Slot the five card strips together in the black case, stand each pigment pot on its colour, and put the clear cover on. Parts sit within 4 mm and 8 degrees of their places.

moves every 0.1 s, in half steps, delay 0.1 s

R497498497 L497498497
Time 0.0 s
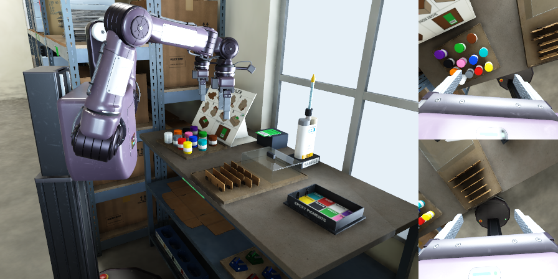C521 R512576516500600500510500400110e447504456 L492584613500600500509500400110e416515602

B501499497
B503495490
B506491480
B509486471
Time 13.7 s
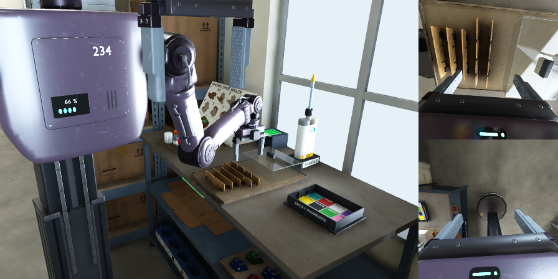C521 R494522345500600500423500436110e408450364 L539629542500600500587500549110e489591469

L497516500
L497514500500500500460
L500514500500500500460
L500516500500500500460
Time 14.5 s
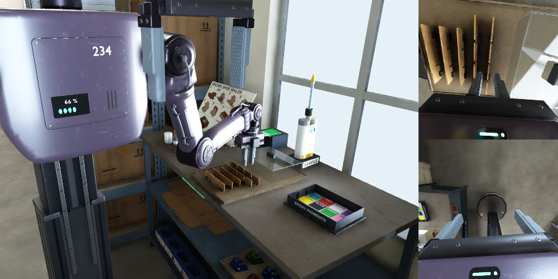C521 R494522345500600500423500436110e408450364 L539637542499600500587501549024e487591469

L499514502
L499516502
L498516499
L498516499
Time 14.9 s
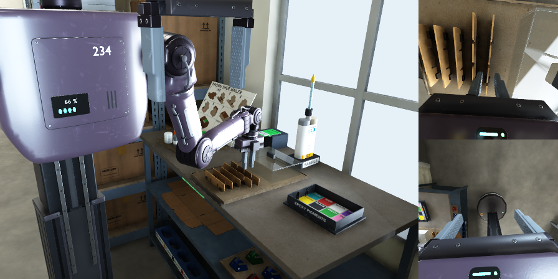C521 R494522345500600500423500436110e408450364 L539640542499600500587501549024e487591469

L497520500
L497526500
L497530500501500498476
L497520500
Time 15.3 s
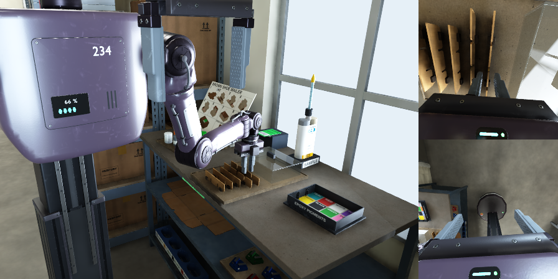C521 R494522345500600500423500436110e408450364 L539645542499600500587501549024e487591469

L497506500
hold
hold
hold
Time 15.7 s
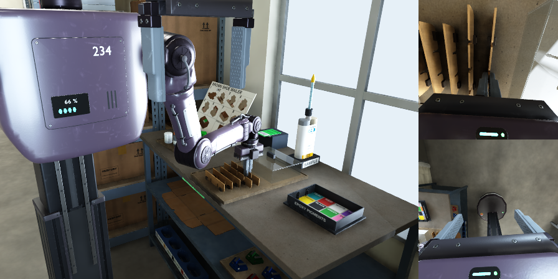C521 R494522345500600500423500436110e408450364 L539648542500600501587500549002e486592469

hold
hold
L498478499
L498458499
L498456499
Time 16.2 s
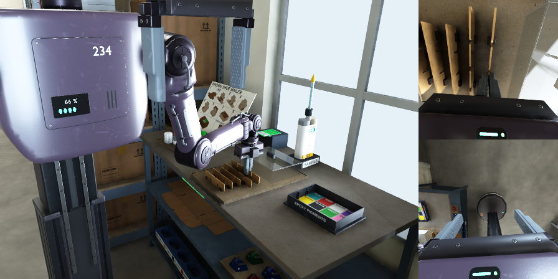C521 R494522345500600500423500436110e408450364 L539645542500600501587500549002e486592468

L504462493
L520462470498498499500
L536462444
L545472429499498502500
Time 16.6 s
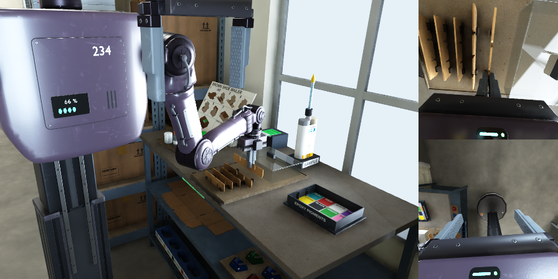C521 R494522345500600500423500436110e408450364 L543636537501600500587499550002e487592467

L548486426
L536494444500498500500
L524498461
L532498454498498499500
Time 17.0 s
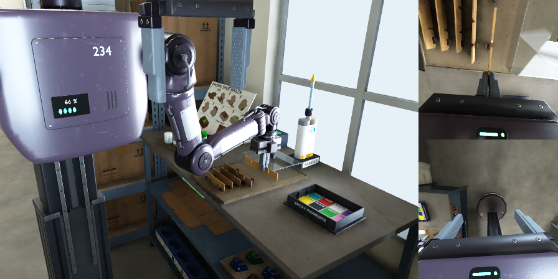C521 R494522345500600500423500436110e408450364 L552634523499600501586500551002e487593463

R496498502 L549498440
L565498429
L575498427500498500500
L583498433498496499500
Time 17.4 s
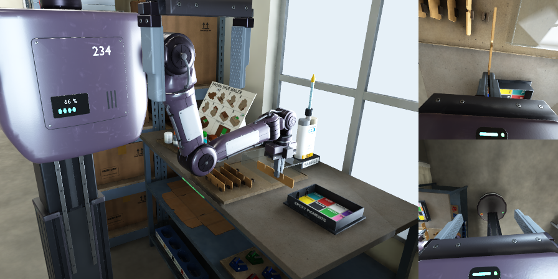C521 R494522345500600500423500436110e408450364 L565634509499600500585501552002e489593461

L585498440
L584496447500498497500
L578496455
L558496470
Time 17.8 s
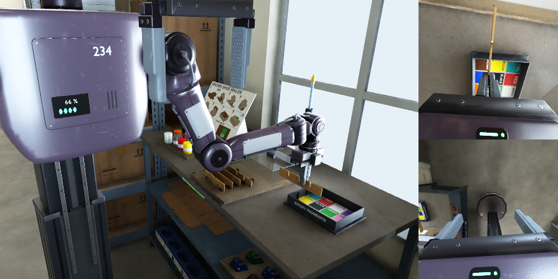C521 R494522345500600500423500436110e408450364 L585634497500600500584500554002e500589461

L541498479
L550498476500498500500
L567500469
L565502471
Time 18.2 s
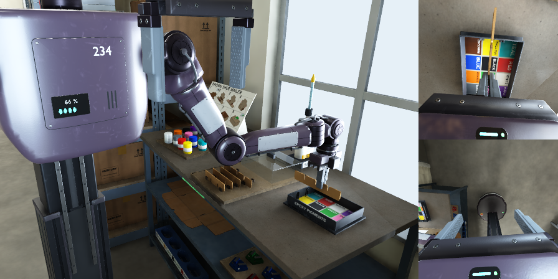C521 R494522345500600500423500436110e408450364 L597634491499600500584501555002e510584462

L547506477
L523502488
hold
hold
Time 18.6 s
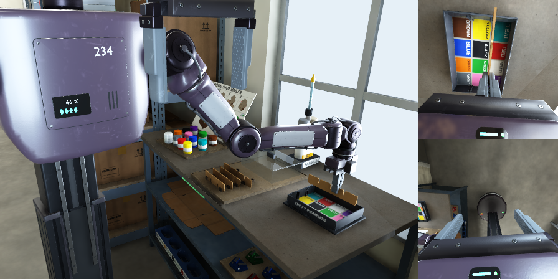C521 R494522345500600500423500436110e408450364 L607635487499600500584501555002e520578461

L496498499
L497502500
L497516500
L497530497
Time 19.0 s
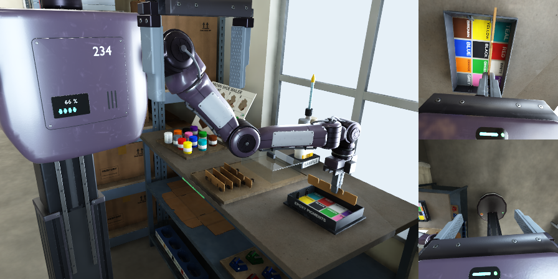C521 R494522345500600500423500436110e408450364 L606636487500600500584500555002e520578461

L497530497
L496520499
L496508502
hold
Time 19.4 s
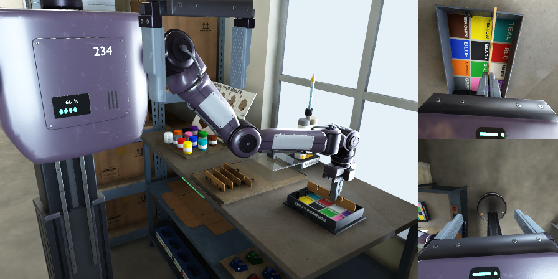C521 R494522345500600500423500436110e408450364 L606642487500600500584500555002e520578461

hold
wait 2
L496512499
L496526499
L497526500
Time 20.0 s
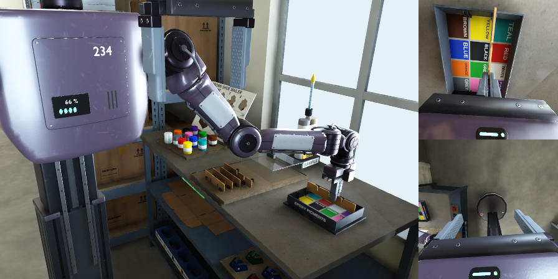C521 R494522345500600500423500436110e408450364 L606643487500600500584500555002e520577461

L497520500
L497512500
L497504500498498499522
L497500500
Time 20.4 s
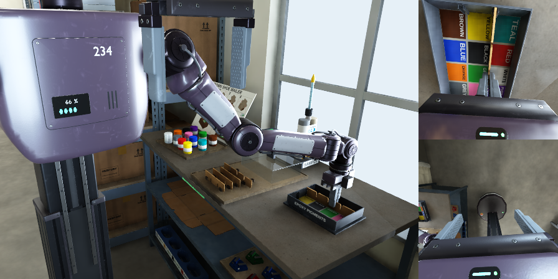C521 R494522345500600500423500436110e408450364 L606649487499600500584501555002e521576461

Le499498507
hold
hold
hold
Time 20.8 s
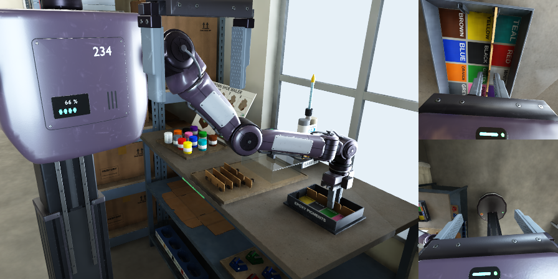C521 R494522345500600500423500436110e408450364 L606649487500600499583501555024e521577462

hold
hold
hold
hold
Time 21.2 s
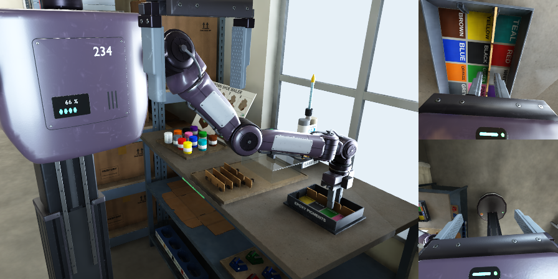C521 R494522345500600500423500436110e408450364 L606649487500600499583501556024e521577461

L497480500
L496464502
L489458504501502498500
L478458511
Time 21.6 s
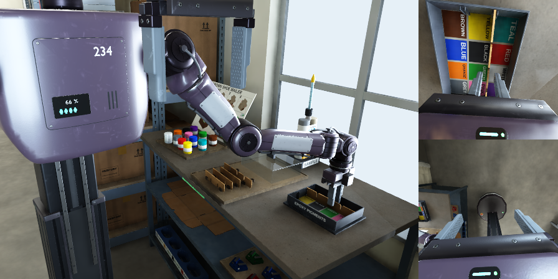C521 R494522345500600500423500436110e408450364 L606646487500600499583501556024e520577461

L453462529
L428466550500502500500
L414478558
L409488560500502500500
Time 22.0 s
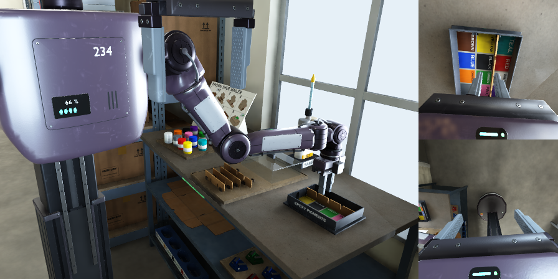C521 R494522345500600500423500436110e408450364 L597637493501600500584499554024e511584462

L408496562500504503500
L408498562
L408498562502502501500
L408500562500502500500
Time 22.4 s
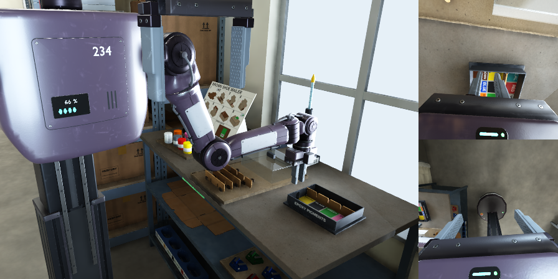C521 R494522345500600500423500436110e408450364 L577636507500600500585500553024e498590463

L408500562500502500500
L409498560
L409498560502502501500
L408500562502504501500
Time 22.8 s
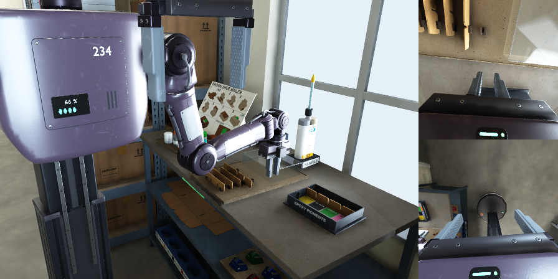C521 R494522345500600500423500436110e408450364 L557636520501600500586500551024e488593462

L409502560
L414506558500502500500
L432514545
L455518530
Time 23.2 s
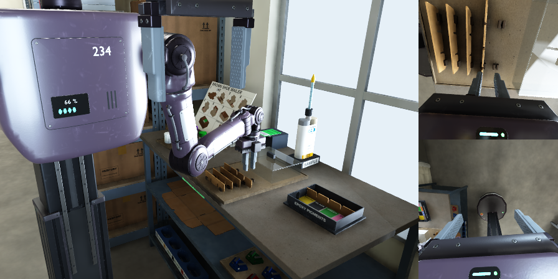C521 R494522345500600500423500436110e408450364 L537637534501600500587499549024e483594461

L477512515
hold
hold
L497498500
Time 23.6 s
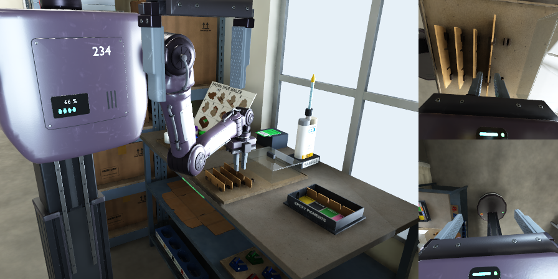C521 R494522345500600500423500436110e409450364 L531640538500600500587500549024e482594462

L497502500
L499516502
L500530503
L502536501
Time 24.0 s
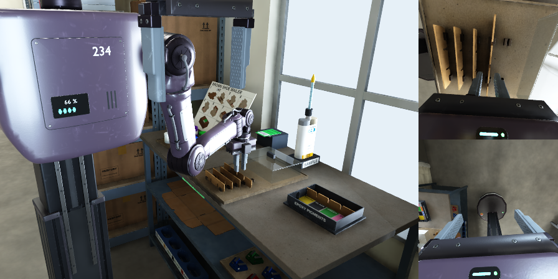C521 R494522345500600500423500436110e409450364 L531641538500600500587500549024e482594462

L500532500500500500476
L497520500
L497508500
hold
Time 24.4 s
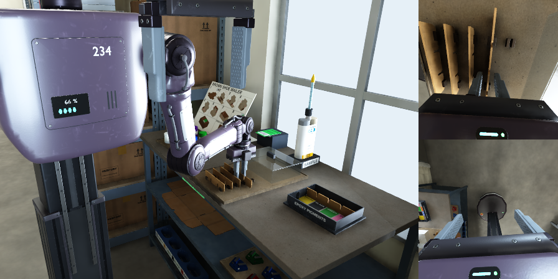C521 R494522345500600500423500436110e409450364 L531648538500600500587500549024e481594462

hold
hold
hold
hold
L497478500
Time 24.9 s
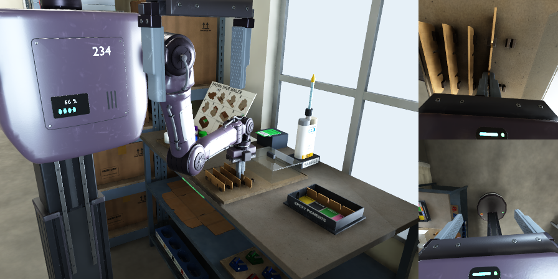C521 R494522345500600500423500436110e409450364 L531649538500600500587500549002e481594462

L498458499
L500458497
L506466492
L530472473500498500500
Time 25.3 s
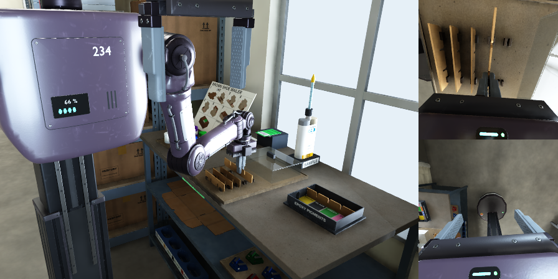C521 R494522345500600500423500436110e409450364 L531642538500600500587500549002e482594462

L553476451e512500489
L566482438500498500500
L571490432
L575494430500498500500
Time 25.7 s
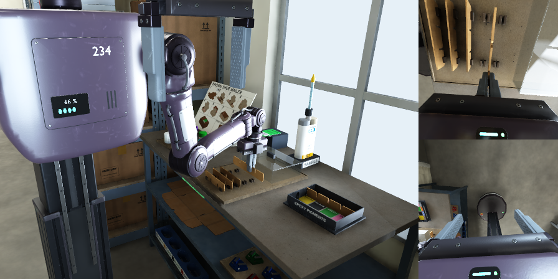C521 R494522345500600500423500436110e409450364 L542637528500600501586500551002e483594460

L575496430
L574498431498498499500
L575498430498496499500
L575498430
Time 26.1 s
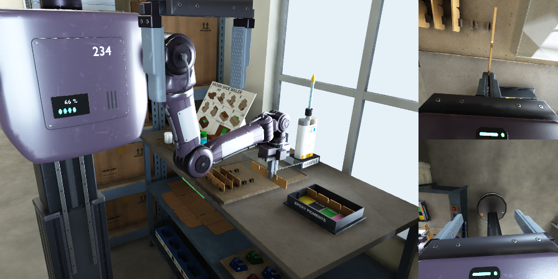C521 R494522345500600500423500436110e408450364 L560636512499600501586500552002e487593460

L575498430
L575498430500498497500
L575498430
L574498429498498499500
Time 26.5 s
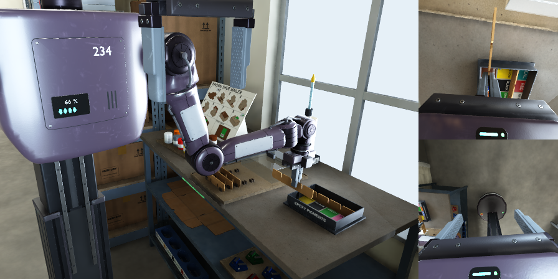C521 R494522345500600500423500436110e408450364 L578637497499600501585500553002e495591460

L570500433
L556504447500498500500
L538504464
L517502483
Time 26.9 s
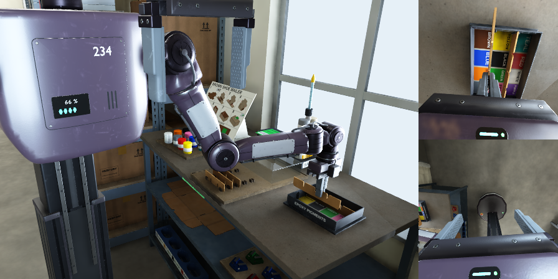C521 R494522345500600500423500436110e408450364 L594637483499600501584501555002e507587458

L502498494
hold
hold
L497510500
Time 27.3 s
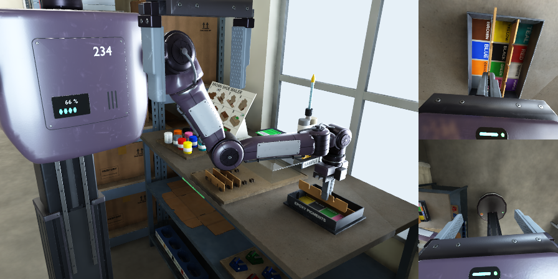C521 R494522345500600500423500436110e408450364 L596638480499600500584500555002e508586458

L497520500
L497518500
L497512500
L497506500
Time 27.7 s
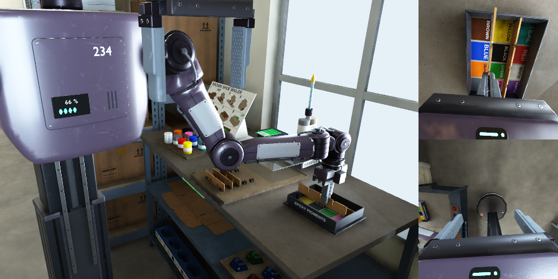C521 R494522345500600500423500436110e408450364 L596641480499600500584500555002e508586457

hold
hold
L497512500
L497526500
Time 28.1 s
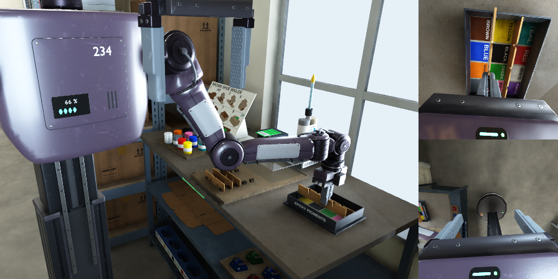C521 R494522345500600500423500436110e408450364 L596642480499600500584500555002e508586457

L497526500
L497520500
L497512500
L497506500498500499522
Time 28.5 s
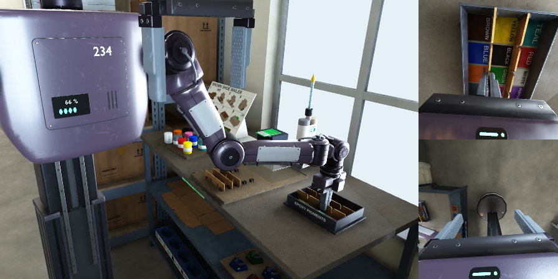C521 R494522345500600500423500436110e408450364 L596648480499600500584500555002e509586457

hold
hold
hold
hold
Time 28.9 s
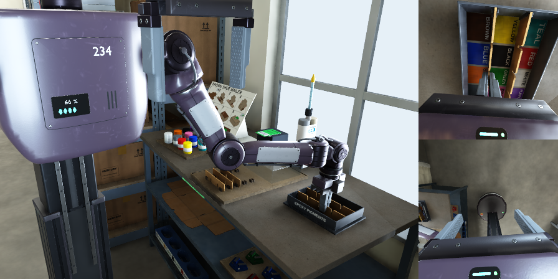C521 R494522345500600500423500436110e408450364 L596649480500600500584500555009e509586457

hold
hold
hold
hold
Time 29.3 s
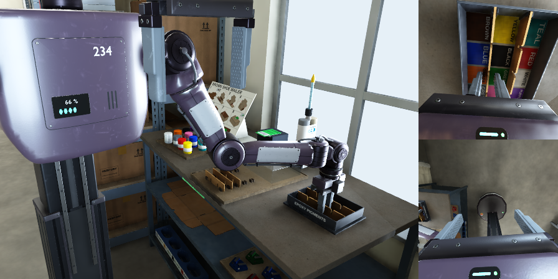C521 R494522345500600500423500436110e408450364 L596649480500600500584500555024e509586457

hold
hold
hold
L497482500
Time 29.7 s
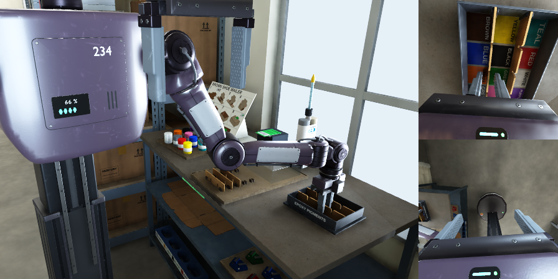C521 R494522345500600500423500436110e408450364 L596649480500600500584500555024e509586457

L497466500
L494460501
L489460507
L472464521
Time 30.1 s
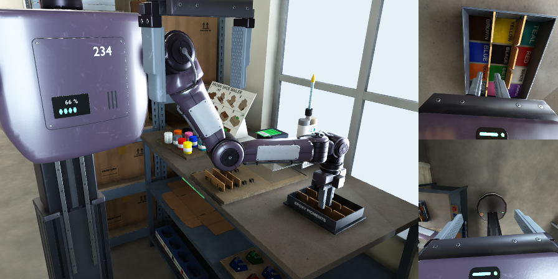C521 R494522345500600500423500436110e408450364 L596644480500600500584500555024e508586457

L450470536500502500500
L431482550
L421494559500502500500
L417500564
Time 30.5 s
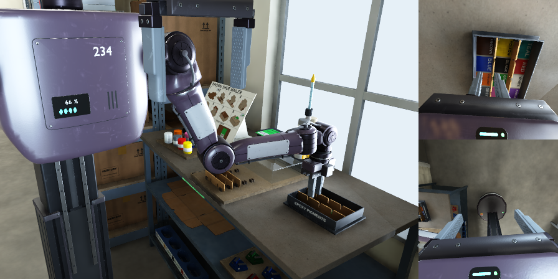C521 R494522345500600500423500436110e408450364 L586638488500600500584500554024e500590458

L415500563502502501500
L417498564e457512493
L418498562500502500500e462510490
L417500561500502500500e467508493
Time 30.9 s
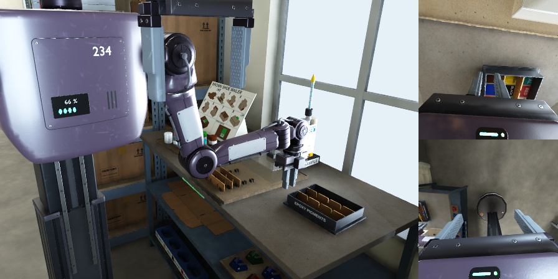C521 R494522345500600500423500436110e408450364 L568638502500600500585500553024e489593458

L415500563
L417498564500502500500
L417498564
L417500564502502501500
